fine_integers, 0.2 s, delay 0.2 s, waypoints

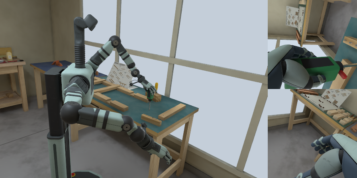R 517 -478 168, 19 42 -89, 91 -41 0, 77, tips 13 -5 105, 18 84 105, 3 85 106, -11 85 102. L 567 204 240, 41 27 -87, -65 76 -6, 36, tips 13 -21 105, 21 -69 106, 4 -69 107, -12 -93 101. Base. Camera 296 -1211 766, 9 94 -33, 100 -7 7
51674,-47841,16844,-23714,-15279,-5770,7691,1314,-525,10459,1751,8403,10540,290,8450,10570,-1099,8468,10237,56671,20419,23988,-9281,24682,1604,3589,1347,-2067,10465,2139,-6923,10613,429,-6909,10654,-1171,-9313,10072,0,0,0

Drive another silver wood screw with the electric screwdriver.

51550,-47729,16964,-23760,-15262,-5830,7735,1316,-620,10469,1750,8406,10538,296,8513,10564,-1093,8577,10226,56488,20507,24129,-9436,24697,1539,2090,1604,-5647,8867,1982,-5108,10323,387,-5611,10395,-1140,-9247,10099,1883,-2389,-350
